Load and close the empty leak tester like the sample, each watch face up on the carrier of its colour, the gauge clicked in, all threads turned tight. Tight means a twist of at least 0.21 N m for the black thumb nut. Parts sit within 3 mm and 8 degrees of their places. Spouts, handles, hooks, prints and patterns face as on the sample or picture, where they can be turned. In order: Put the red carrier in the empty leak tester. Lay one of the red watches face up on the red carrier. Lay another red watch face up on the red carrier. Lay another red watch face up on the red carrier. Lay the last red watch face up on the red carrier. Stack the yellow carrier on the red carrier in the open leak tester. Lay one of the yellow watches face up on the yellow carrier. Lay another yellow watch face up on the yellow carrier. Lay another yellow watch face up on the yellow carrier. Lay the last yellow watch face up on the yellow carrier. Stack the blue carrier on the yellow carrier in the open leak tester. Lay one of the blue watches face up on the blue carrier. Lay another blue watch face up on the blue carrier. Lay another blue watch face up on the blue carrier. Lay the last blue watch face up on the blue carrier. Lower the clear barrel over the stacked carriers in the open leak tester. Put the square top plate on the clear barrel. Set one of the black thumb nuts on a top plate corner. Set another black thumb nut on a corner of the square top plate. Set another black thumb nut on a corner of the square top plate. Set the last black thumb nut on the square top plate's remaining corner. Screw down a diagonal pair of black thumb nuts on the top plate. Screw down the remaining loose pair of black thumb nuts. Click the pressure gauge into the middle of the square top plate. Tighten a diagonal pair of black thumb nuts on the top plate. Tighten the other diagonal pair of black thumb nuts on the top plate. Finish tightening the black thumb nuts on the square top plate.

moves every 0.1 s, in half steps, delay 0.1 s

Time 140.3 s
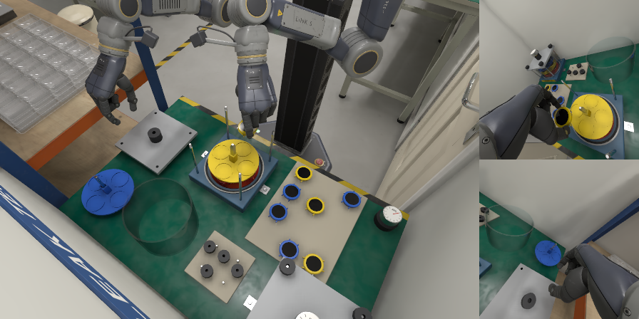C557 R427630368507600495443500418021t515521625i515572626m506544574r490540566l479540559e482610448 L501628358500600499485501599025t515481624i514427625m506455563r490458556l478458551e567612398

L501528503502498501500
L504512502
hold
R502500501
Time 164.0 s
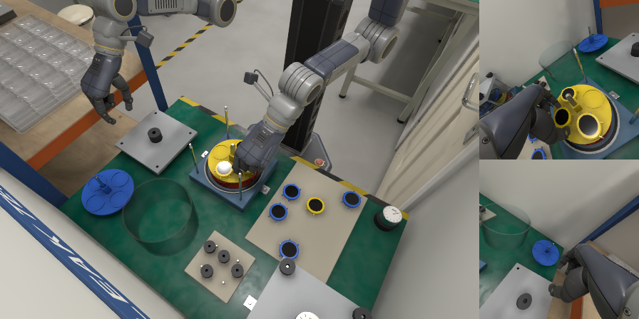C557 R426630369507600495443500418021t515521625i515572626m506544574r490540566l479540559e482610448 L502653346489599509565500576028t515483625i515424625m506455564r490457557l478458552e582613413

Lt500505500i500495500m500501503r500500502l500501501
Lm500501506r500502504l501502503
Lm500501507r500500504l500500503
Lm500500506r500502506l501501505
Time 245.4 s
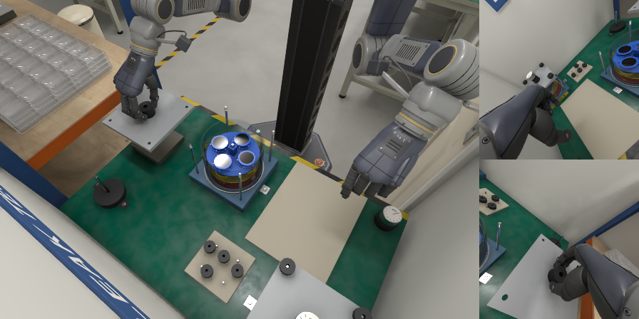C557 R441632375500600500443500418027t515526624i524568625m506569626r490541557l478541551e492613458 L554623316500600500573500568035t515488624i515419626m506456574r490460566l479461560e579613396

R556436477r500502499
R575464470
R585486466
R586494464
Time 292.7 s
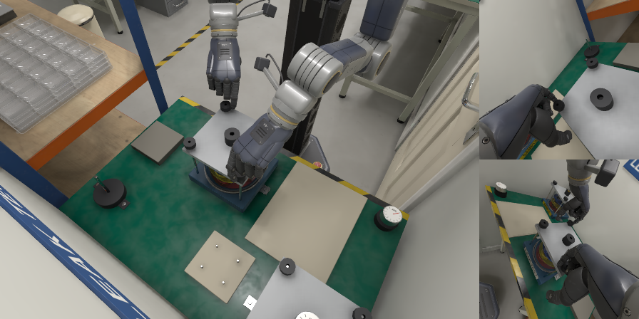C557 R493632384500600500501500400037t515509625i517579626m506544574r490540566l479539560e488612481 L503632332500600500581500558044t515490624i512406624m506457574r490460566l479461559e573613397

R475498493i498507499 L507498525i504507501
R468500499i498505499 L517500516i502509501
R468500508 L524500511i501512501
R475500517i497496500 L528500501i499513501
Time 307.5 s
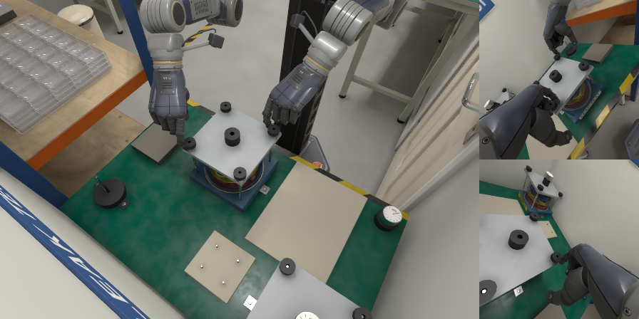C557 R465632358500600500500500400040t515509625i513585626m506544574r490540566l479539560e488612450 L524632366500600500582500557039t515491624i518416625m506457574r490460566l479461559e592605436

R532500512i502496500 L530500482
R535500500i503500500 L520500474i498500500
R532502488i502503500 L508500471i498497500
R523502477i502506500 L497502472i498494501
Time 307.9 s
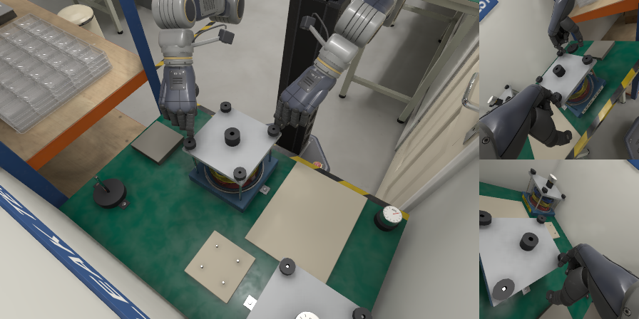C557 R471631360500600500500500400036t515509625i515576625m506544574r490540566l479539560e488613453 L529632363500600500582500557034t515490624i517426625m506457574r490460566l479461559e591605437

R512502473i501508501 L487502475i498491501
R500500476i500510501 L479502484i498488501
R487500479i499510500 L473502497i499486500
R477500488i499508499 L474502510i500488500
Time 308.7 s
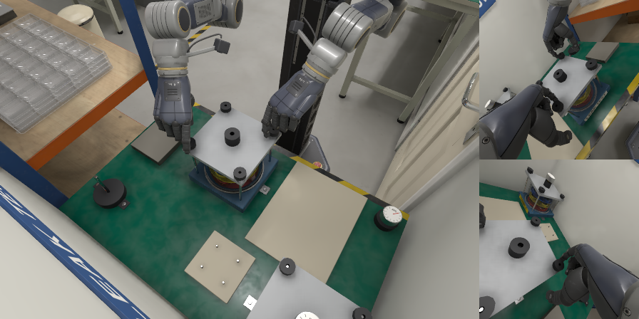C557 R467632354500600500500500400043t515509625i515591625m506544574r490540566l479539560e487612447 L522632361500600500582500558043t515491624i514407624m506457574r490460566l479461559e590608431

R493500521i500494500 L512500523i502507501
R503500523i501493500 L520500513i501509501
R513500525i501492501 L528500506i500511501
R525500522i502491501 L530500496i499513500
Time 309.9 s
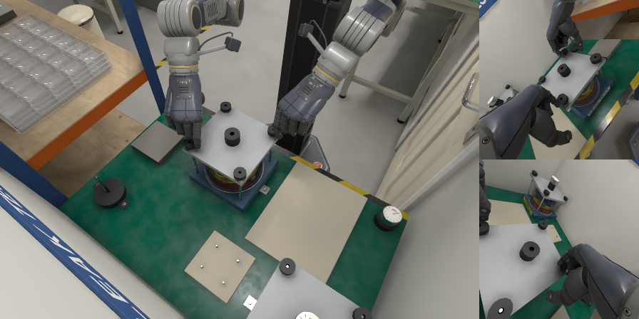C557 R473632355500600500501500400038t515509625i517581626m506544574r490540566l479539560e488612449 L526632357500600500582500558036t515490624i513421625m506457574r490460566l479461559e589608431

R475498498i498505499 L478498521i501493500
R479498502 L482498521i502497500
Li503502500
Ri497497500 Li503505500
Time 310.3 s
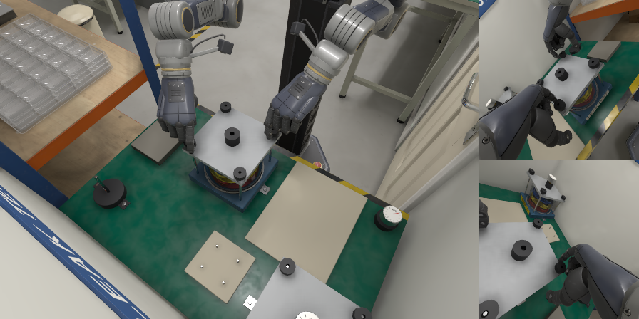C557 R470632353500600500501500400042t515509625i516589625m506544574r490540566l479539560e487612447 L523632359500600500581500558042t515491624i513409625m506457574r490460566l479461559e590608430

Li503506501
Ri498494500 Li503507501
Ri499493500 Li502509501
R492500508i500492500 L500498511i502510500
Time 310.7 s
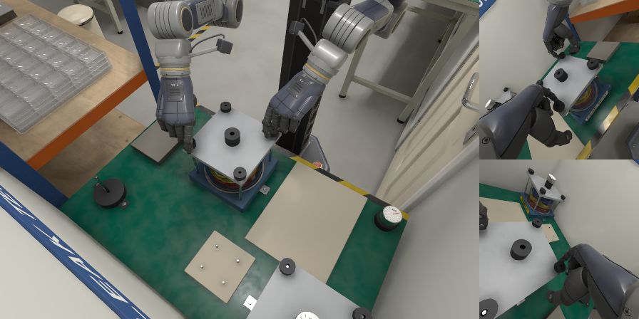C557 R470632353500600500501500400042t515509625i514589625m506544574r490540566l479539560e487612447 L523632360500600500582500558042t515491624i515410625m506457574r490460566l479461559e590608430

R484500512i500492500 L497498521i502511500
R479498517i500491501 L499500528i502512500
R485498524 L507500529i501513500
R496500529i501490500 L517498525i500514500
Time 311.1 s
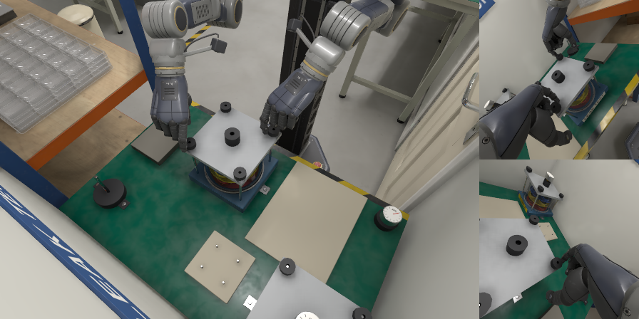C557 R466632355500600500500500400041t515509625i514587625m506544574r490540566l479539560e487612447 L522632363500600500582500557041t515491624i517411625m506457574r490460566l479461559e591607432

R507500529 L527500514
R519500526i502491500 L530500500i499508500
R529500517i503494500 L529500489i498502500
R533502506i503498500 L523500482i498498500
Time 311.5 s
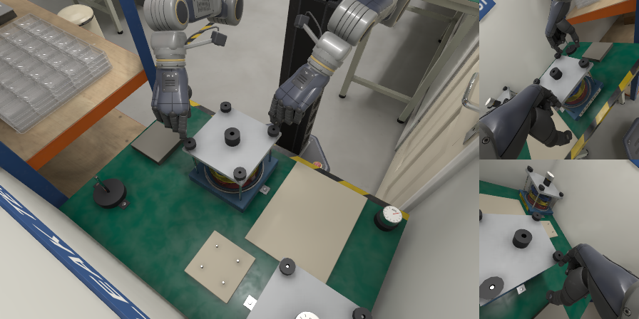C557 R467632360500600499499499400037t515509625i514578625m506544574r490540566l479539560e488613452 L526632365500600500582500557035t515490624i517425625m506457574r490460566l479461559e594604436

R531502494i502503501 L512500477i498494500
R525502487i501506501 L502500475i499493500
R518500479i500508501 L492500474i499490500
R506500476i500509500 L483500479i499489500
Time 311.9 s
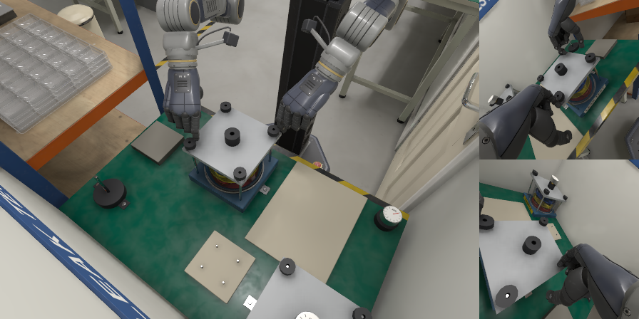C557 R473632359500600500500500400036t515509625i516577626m506544574r490540566l479539560e488613453 L529632360500600500582500557034t515490624i515425625m506457574r490460566l479461559e591606435

R494500478i499509500 L474500489i499487500
R483500484i499507499 L472500505i500488500
R475500491i498506499 L475500517
R471498500i498503499 L480500526
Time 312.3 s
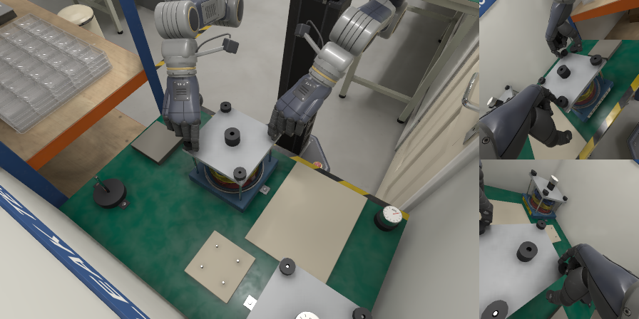C557 R472632354500600500501500400040t515509625i517586625m506544574r490540566l479539560e488612448 L525632358500600500582500558041t515490624i513411625m506457574r490460566l479461559e590608430

R472498509i498500500 L487498529i502501500
R477498516i499497500 L496498529i502504501
R486498522i499495501 L506500527i502507501
R496500524i500494501 L514500522i501509501
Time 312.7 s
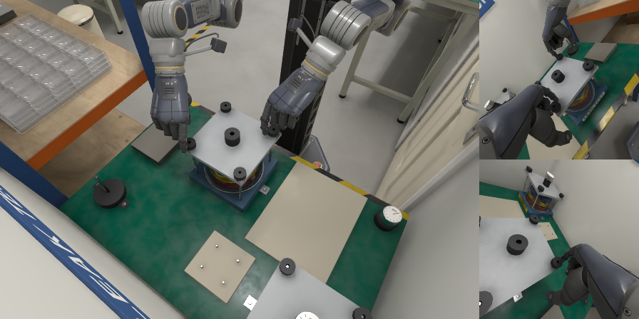C557 R466632355500600500500500400043t515509625i514590625m506544574r490540566l479539560e487612447 L522632363500600500582500558044t515491624i515406625m506457574r490460566l479461559e592607431

R506500527i500493501 L524500515i501511501
R517500525i501491501 L529500504i500513501
R529500519i503490501 L533500490i499513500
R536500507i503491500 L529500478i498511500
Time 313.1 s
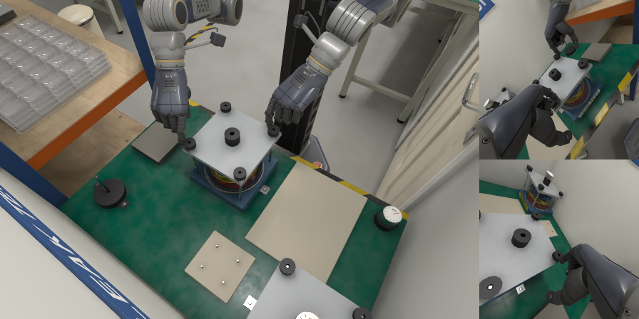C557 R466632360500600499499499400041t515509625i512586625m506544574r490540566l479539560e488613452 L525632366499600500583500556040t515491624i519414626m506457574r490460566l479461559e594604436

R540502494i503496500 L523500468
R530502481i502500500 L508502466i497499500
R518500473i502504500 L494502469i496495500
R505500474i501506500 L484502477i496492500
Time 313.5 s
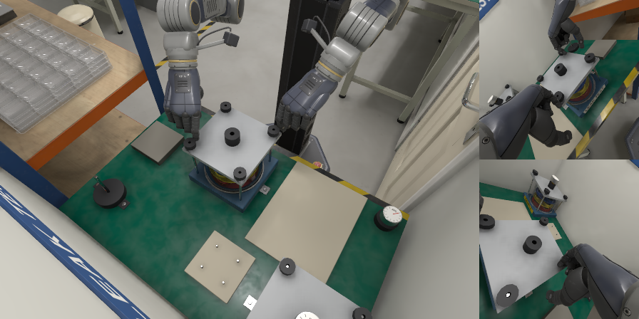C557 R473632359500600500500500400036t515509625i516577625m506544574r490540566l479539560e488613453 L529632361500600500582500557034t515490624i516426625m506457574r490460566l479461559e592606434

R494500480i500507500 L476500489i497489500
R485498485i499506500 L474500504i499488500
R477498492 L476498515i500490499
R470498500i498505500 L478498525i501494499
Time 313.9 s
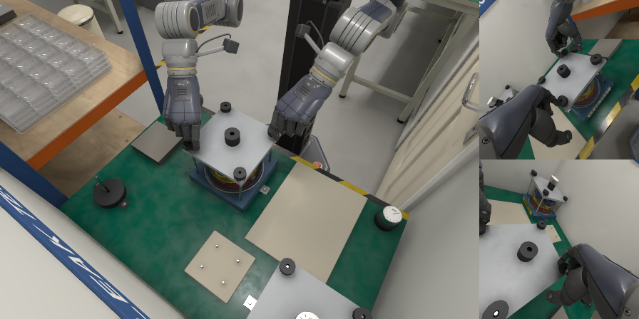C557 R472632354500600500501500400039t515509625i517583626m506544574r490540566l479539560e488612448 L525632358500600500581500558039t515490624i512415625m506457574r490460566l479461559e590608430

R469500510 L482498531i502499500
R472500518i498499500 L492498534i503504501
R483500523i497496500 L504498530i503507501
R492500527i498494500 L514500524i503510501
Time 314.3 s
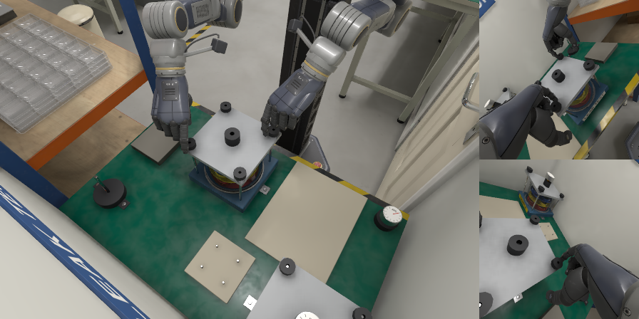C557 R466632355500600500500500400043t515509625i515591625m506544574r490540566l479539560e487612448 L522632363500600500582500558044t515491624i514406624m506457574r490460566l479461559e592607431

R505498528i499493500 L524500515i502512501
R517498525i501491500 L531500505i500513501
R529498519i502491500 L532500492i499514500
R536500507i503492500 L529500478i497511500
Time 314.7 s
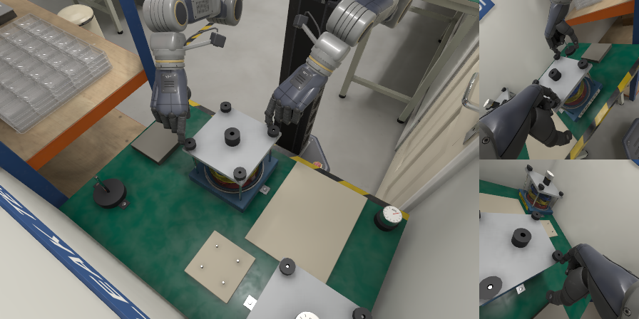C557 R466632360500600500499500400040t515509625i512585625m506544574r490540566l479539560e487613452 L525632366499600500583500556040t515491624i519415626m506457574r490460566l479461559e595604436

R537502495 L521502468
R530502482i502502501 L508502466i497499500
R520502474i502505501 L493500471i498495500
R505500474i501507501 L484500477i498492500
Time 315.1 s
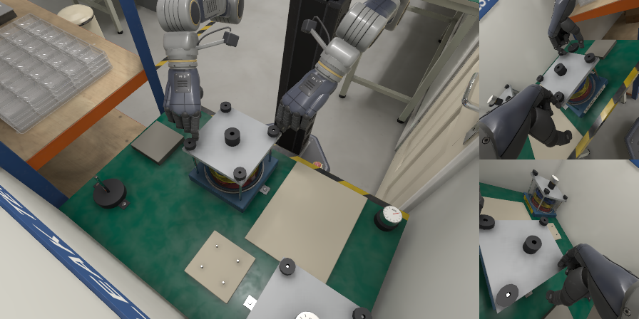C557 R473632359500600500500500400036t515509625i516576625m506544574r490540566l479539560e488613453 L529632360500600500582500557034t515490624i516427625m506457574r490460566l479461559e592606434

R494500478i500509501 L476500489i498489500
R485500485i499507500 L474500504i499488500
R475498491i498507500 L475500517i500489500
R475498498i498505499 L478500521i501493500
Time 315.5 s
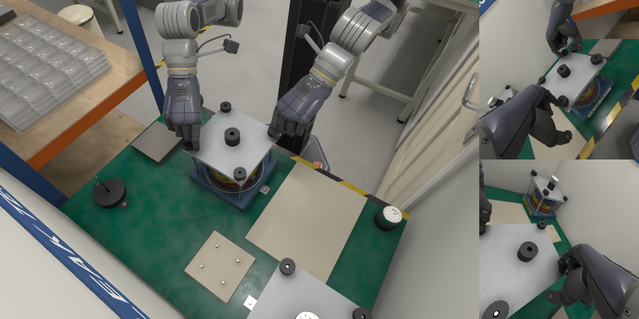C557 R472633354500600500501500400040t515509625i517584626m506544574r490540566l479539560e487612449 L525632358500600500581500558039t515490624i513416625m506457574r490460566l479461559e590608429

L486498518i503498500
R495498507i499498500 L495498511i503502501
R499498506 Li503504501
Ri499495500 Li502506501
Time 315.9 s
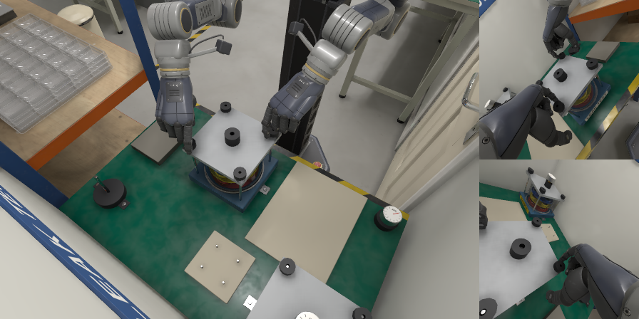C557 R469632354500600500500500400043t515509625i515590625m506544574r490540566l479539560e487612447 L522632360500600500582500558043t515491624i514409625m506457574r490460566l479461559e591608429

R496500505i499493500 L500500509i501507501
R484500511i500492500 L497500521i501509500
R479498517i500492500 L500500530i501510500
R484498526i500491500 L508500532i501511500
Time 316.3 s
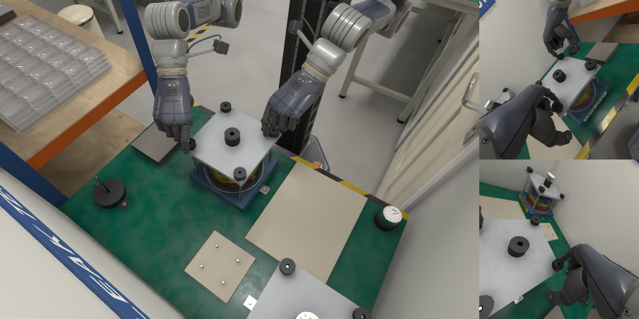C557 R467632354500600500500500400042t515509625i514589625m506544574r490540566l479539560e487612448 L522632362500600500582501558043t515491624i515409625m506457574r490460566l479461559e592607430

R496498529i500490500 L518498523i500513500
R509498528i501491500 L527500512i499512500
R523500523i502493501 L534500498i499510500
R534500513 L530500482
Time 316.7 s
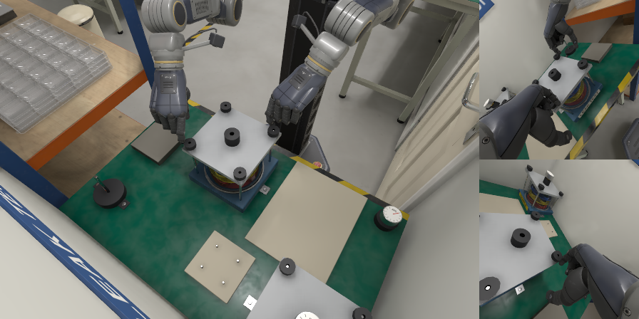C557 R466632360500600500499500400038t515509625i513580625m506544574r490540566l479539560e487613451 L525632366500600500582500557037t515491624i516421625m506457574r490460566l479461559e595605435

R538500499i502500501 L521500472i499500500
R532500486i501503500 L510500467i499495500
R523502477i501505500 L498500471i499492500
R514500473i500507500 L485500476i499491500
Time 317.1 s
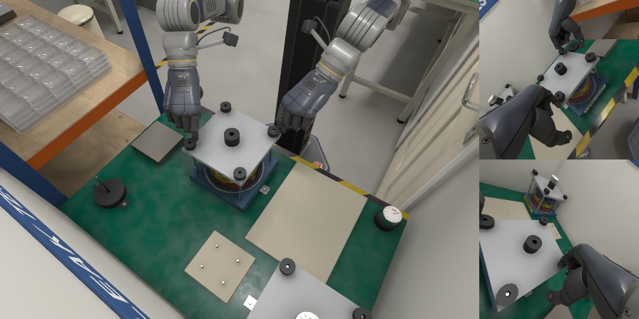C557 R473632359500600500500500400036t515509625i516577626m506544574r490540566l479539560e488613453 L529632360500600500582500558035t515490624i515424625m506457574r490460566l479461559e593606434

R502498477i500508500 L478500486i499490500
R490498483i500506500 L476500500i500492500
R480500491 L479498513
R474498499 L481498522
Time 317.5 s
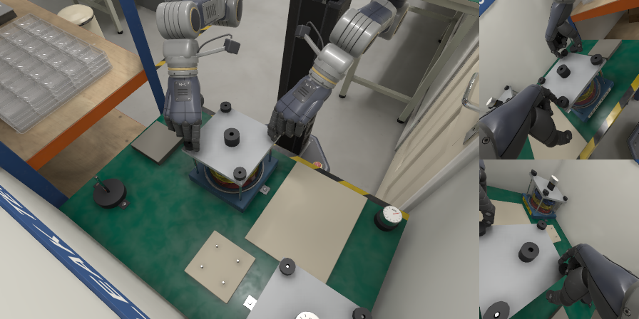C557 R472632354500600500500500400040t515509625i516585626m506544574r490540566l479539560e487612449 L525633357500600500582500558040t515490624i514413625m506457574r490460566l479461559e590608429

R473498508i499500500 L486498531i501501501
R471500516 L494500534i501503501
R474500524i498495500 L500500535i502507501
R483500528i498493500 L509500530i502510501
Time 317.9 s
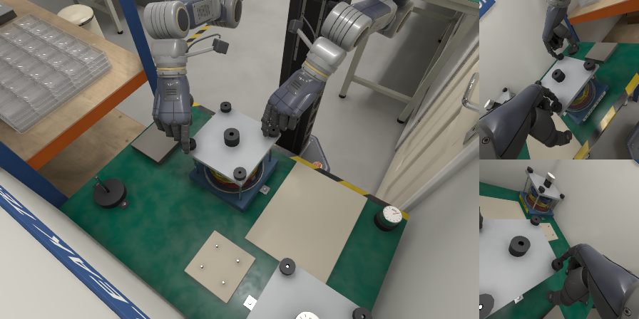C557 R467632354500600500500500400043t515509625i516591625m506544574r490540566l479539560e486612448 L522632362500600500582500558044t515491624i514406625m506457574r490460566l479461559e593607430

R496500529i499491500 L519500521i502512501e508488527
R513498525i500491500 L527498508i500511500
R524498519i501494500 L529498493
R532500507 L529500480
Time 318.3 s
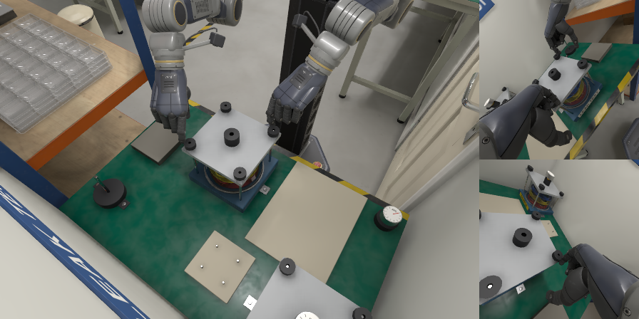C557 R466632360500600500499500400039t515509625i513583625m506544574r490540566l479539560e487613451 L525632366500600500582500557038t515491624i517419626m506457574r490460566l479461559e595605435

R537502496i502500500 L519502471i498500500
R536502488i502503500 L508502466i498497500
R528502477i502506501 L499500469i498493500
R515500472i501508501 L489500471i498490500
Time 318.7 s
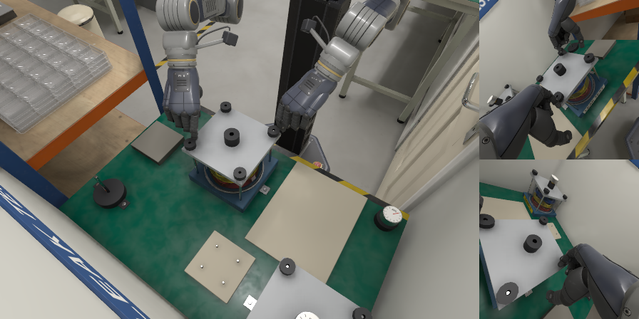C557 R473632360500600500500500400037t515509625i515578625m506544574r490540566l479539560e488613453 L529632361500600500582500557034t515490624i516425625m506457574r490460566l479461559e593606434

R501500474i500507500 L478500481i499490500
R488500482e503496477 L475500498i500492500
R480498491i499501500 L479498513
R476496500i499499500 L483498523i501500500
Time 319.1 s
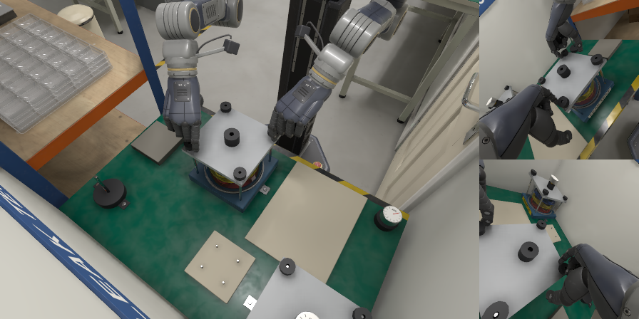C557 R472633354500600500500500400040t515509625i516586625m506544574r490540566l479539560e488612449 L525633357500600500582500558040t515490624i514414625m506457574r490460566l479461559e590608429

R469498506 L484500530i501502500
R463500510i499496500 L484500537i502505500
R465498520i499494500 L490498542i503508501
R477498532i499494500 L506498542i503511501
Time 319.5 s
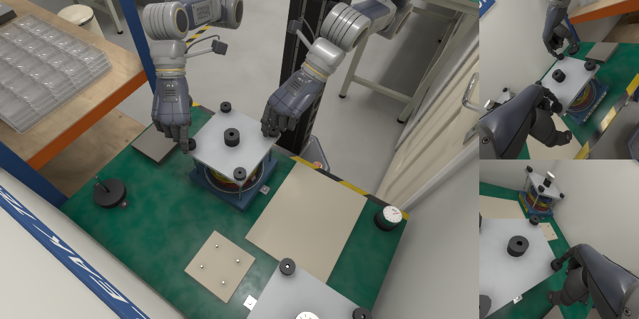C557 R466633354500600500500500400041t515509625i515587625m506544574r490540566l479539560e487612447 L521633363500600500582500558042t515491624i514409625m506457574r490460566l479461559e592608430

R488498532 L517498531i502509500
Ri500501500 Li500503500
R501500503 Li499498500
L499502497i499497500
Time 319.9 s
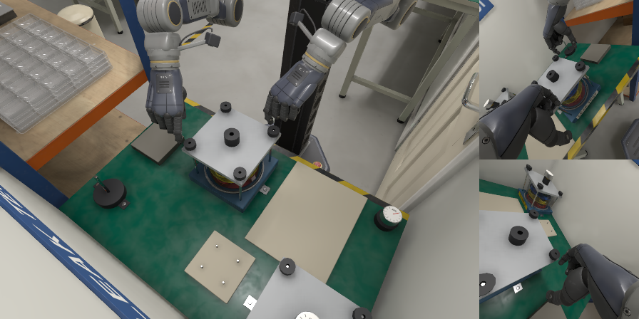C557 R463632359500600500500500400039t515509625i515583625m506544574r490540566l479539560e487613450 L523632368500600500582500557038t515491624i516419625m506457574r490460566l479461559e596605434

hold
R501492503 L501492503
R503476503 L504478506
R501466503 L503468503
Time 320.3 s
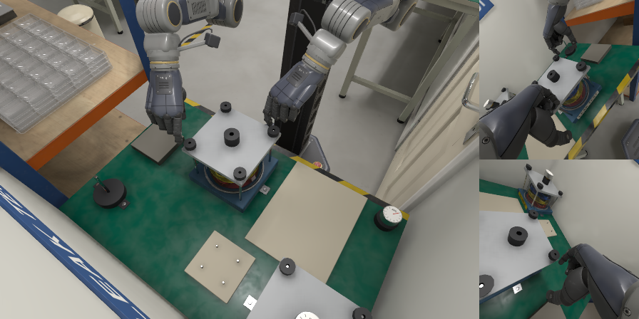C557 R463631359500600500500500400040t515509625i515584625m506544574r490540566l479539560e487612449 L523631367500600500582500558039t515490624i515416625m506457574r490460566l479461559e596605434

R502466501 L500466500
R502476501 L500474500
R500488500
L501496503
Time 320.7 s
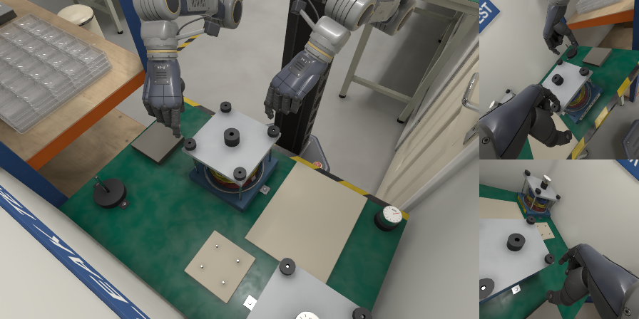C557 R463625358500600500500500400040t515509625i515584625m506544574r490540566l479539560e486612447 L523625367500600500582500558039t515490624i515416625m506457574r490460566l479461559e594606431

R501498503
hold
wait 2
Lt500502500i500497500m500500503
Lt500508501i503490501m499496520
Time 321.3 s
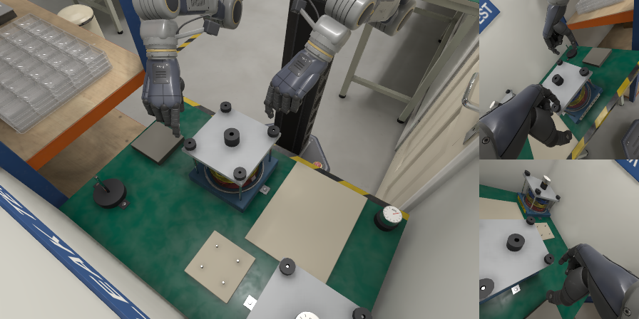C557 R463625358500600500500500400040t515509625i515584625m506544574r490540566l479539560e486612446 L523625368500600500582500557039t515490624i515416625m506457574r490460566l479461559e594607431

Lt500516500i506487501m499478541
Lt500518499i506483499m500453545
Lt500513498i505488498m501450528
Lm501460508
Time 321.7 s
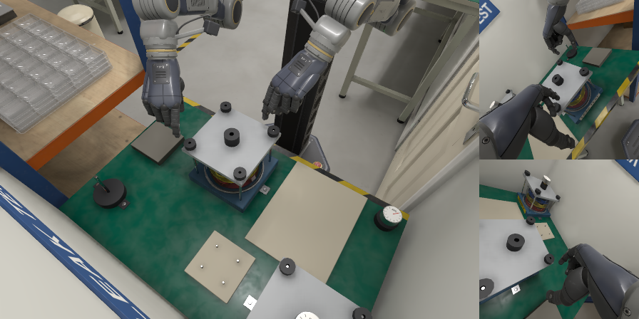C557 R463625358500600500500500400040t515509625i515584625m506544574r490540566l479539560e486612446 L523625368500600500582500557073t515506625i521401626m505435617r490460566l479461559e594607431

Lm501479500
Li501500500
hold
Rt500498500i501503501m500500503
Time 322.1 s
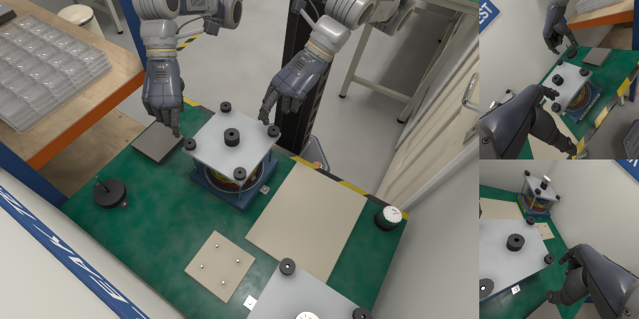C557 R463625358500600500500500400040t515509625i515584625m506544574r490540566l479539560e486612446 L523625368500600500582500557096t515512623i524394624m506394626r490460566l479461559e594607431

Rt500492500i503509501m499502519
Rt500485500i505513501m498521541
Rt500482499i506517498m499547545
Rt500487498i506512498m501558528
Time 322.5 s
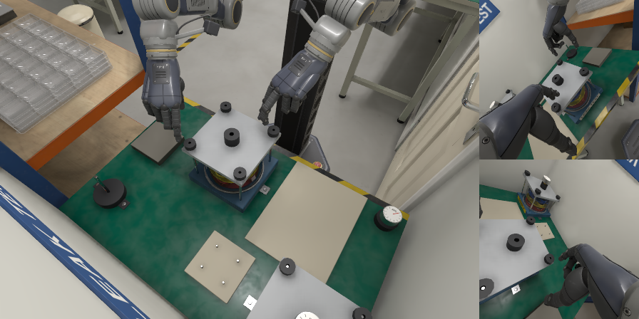C557 R463625358500600500500500400063t515497625i519597627m505554608r490540566l479539560e486612446 L523625368500600500582500557096t515512623i524394624m506394626r490460566l479461559e594607431

Rm502536508
Rm501519499
hold
Rt500503501i500494501m500496500 L502500501t500497501i500503501m500503500
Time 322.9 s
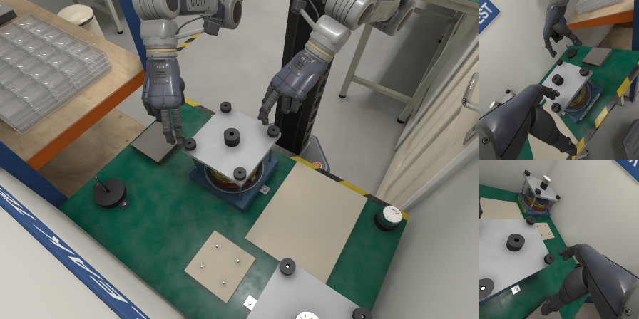C557 R463625358500600500500500400096t515488623i524606624m506604625r490540566l479539560e486612446 L523625368500600500582500557096t515512623i524394624m506394626r490460566l479461559e594607431

R491500505500504500500t500511501i500485501m500488500 L512500492498498499500t500489501i500511501m500512499
R479502508498510499500i500486501m500488500 L526500481t500489501i500512501m500511500
R461504513499518497500t500512500i500489500m500488500 L544498465497496497500t500488500i500511500m500512500
R444506517500526496500t500511500i500489500m500488500 L561500451495492496500t500489500i500511500m500512500
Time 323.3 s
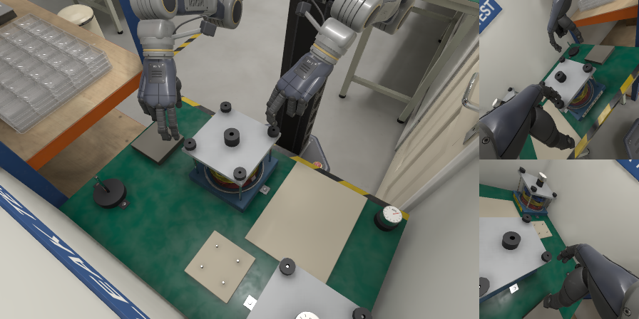C557 R460626359501600499495499400078t515499624i524591626m506593625r490540566l479539560e486612447 L527625364501600499581500558081t515501624i524406626m506405625r490460566l479461559e594606432

R435508519498530495500t500513500i500489500m500488500 L572506442494490493500t500498500i500501500m500501500
R429508521497532497500t500513500i500489500m500488500 L578512438494492493500t500492500i500504500m500504500r500500499l500500499
R429508523499534497500t500511500i500495500m500495500 L578522438494492493500t500495500i500503500m500504500r500500501l500500501
R429508523500534496500t500508500i500495500m500495500 L575532439494490493500t500496500m500505500r500500501l500500501
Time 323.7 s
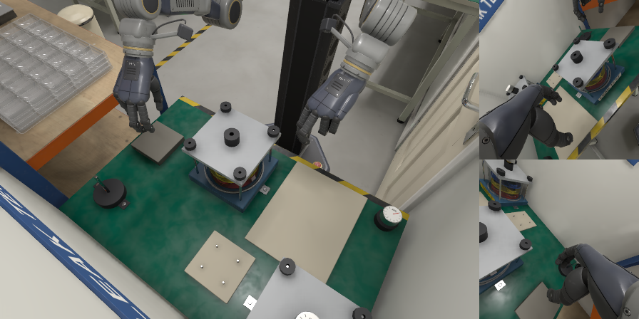C557 R445627363504600498472499404048t515514624i524577626m506577625r490540566l479539560e486612447 L543627351505600495577499564065t515492624i524413626m506412625r490460565l479461559e589607433

R429508521498534495500t500503500m500497500 L572538440494490493500i500499500m500501500
R432508520497532497500t500499500i500499500m501500500 L572542440493490495500t500495500i500502500m500502500r500500499l500500499
R444506517499526497500t501506499i500496499m500496499r500500499l500500499 L572544442492492494500t500499500i500500499m500501500r500500499l500500499
R461504513501518498500t500502500i500499500m500499500r501500500l500499500 L572544442492492492500t500495500i500503500m500503500r500500499l500500499
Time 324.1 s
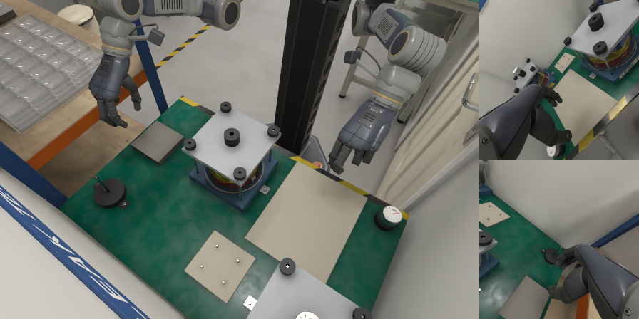C557 R430630367507600496449500414041t515518624i524574626m506575625r490540566l479539560e484612446 L559636337510599492572498569057t515488625i524415626m506416625r490460566l479461560e584609430

R478502510500512500500t501507499i500496499m500496499r500500499l500500499 L573544443494490493500t500502500i500501500m500501500r500500501
R491500505t500499500i500501500m500501500r500500501l500500501 L572542442494490493500r500500501
R497500501500502500500 L572542442492490492500m500499500l500500501
L568542445494492493500
